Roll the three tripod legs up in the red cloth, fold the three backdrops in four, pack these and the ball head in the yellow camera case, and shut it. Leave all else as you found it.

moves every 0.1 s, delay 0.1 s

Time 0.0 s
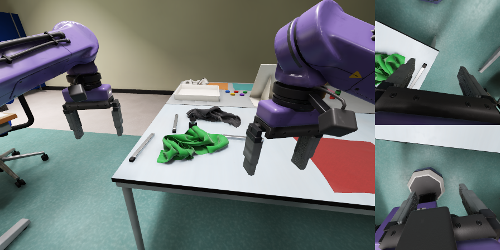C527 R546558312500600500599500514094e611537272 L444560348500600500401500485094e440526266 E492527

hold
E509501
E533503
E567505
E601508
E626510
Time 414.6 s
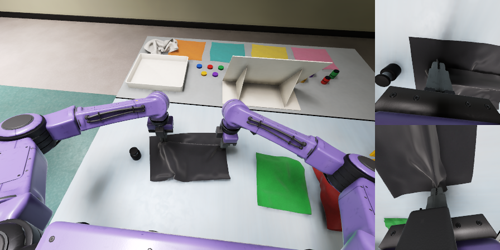C554 R543660335500600499499501600002e607602282 L478659344500600500600500500003e406588303 E506554

R500509513e492508502 L497509511
R500511516 L497511513500498500500
R500512516 L497513513
R499512516501500500500 L496514513501498500500
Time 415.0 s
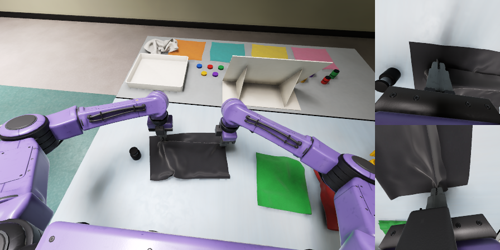C554 R543662339500600500499500600002e605604283 L477661347500600499600500502003e407589304 E506554

R499513515 L496515512501498500500
R499514514 L496515512501498500500e505510500
R500514512 L497515510500498500500
R500513510 L497514509
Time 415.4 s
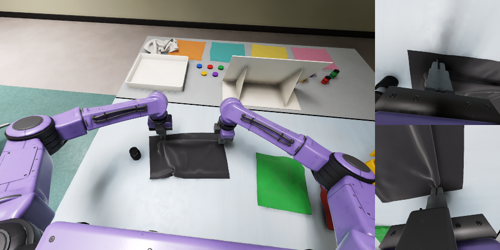C554 R542667344500600500499500600002e601605285 L476666351500600500600500504003e409591304 E506554

R501510507 L497511506500499500500
R500508504 L498508504
R500507502 L499505502
L499503502
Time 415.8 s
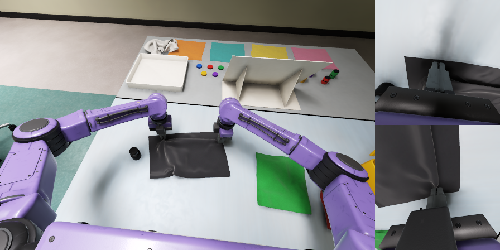C554 R542669347500600500499500600002e599606286 L475670353500600500600500506003e411594305 E506554

hold
hold
hold
R501503499501500500500 L499499500501500501500
R500501499502500500500 L499497500502500502500
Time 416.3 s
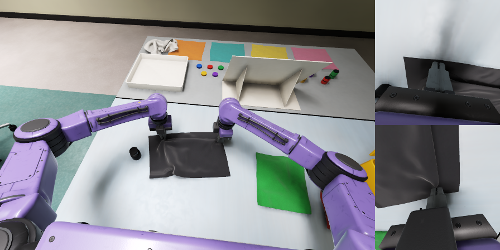C554 R542670348500600501499499600002e599606286 L475670354500600500600500506003e411594305 E506554

R500498497505500500500e508503493 L498493498504500505500
R500494496508500500500e511503491 L498490497505500507500
R500491494510500500500 L499487496507500509500
R500487494512501500500 L499485494508501510500
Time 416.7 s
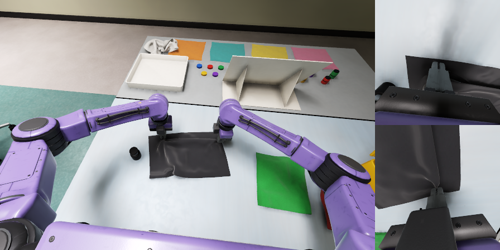C554 R542669347500600505498495600002e601607284 L475669353497600503600503506003e411592305 E506554

R500487493513501500500 L499484493509501511500
R500487492514501500500 L499485492509501511500
R499488492514500500500 L499486493509501511500e506492505
R499489492514500500500 L500486492509501511500e507494505
